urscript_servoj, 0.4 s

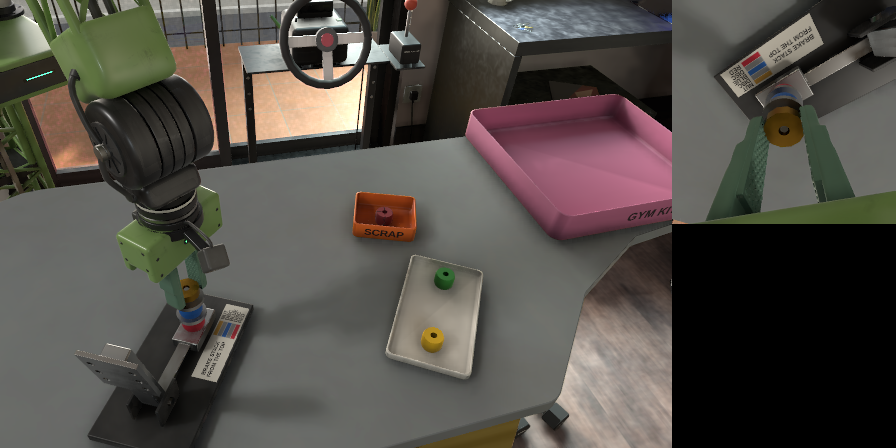R joints 1 44 106 1 30 168, 842 -14 93, 0 0 -100, 18 -98 0, 29. Torso joints 723. Base. Camera 1238 -236 613, -45 59 -67, 76 64 5
servoj([0.0194, 0.7642, 1.8521, 0.0097, 0.5257, 2.9377])
rq_move(184)
set_torso([0.723])
set_base([0.000, 0.000, 0.0000])

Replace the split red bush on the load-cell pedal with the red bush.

servoj([0.0167, 0.7637, 1.8536, -0.0055, 0.5223, 2.7858])
rq_move(147)
set_base([0.000, 0.000, 0.0002])
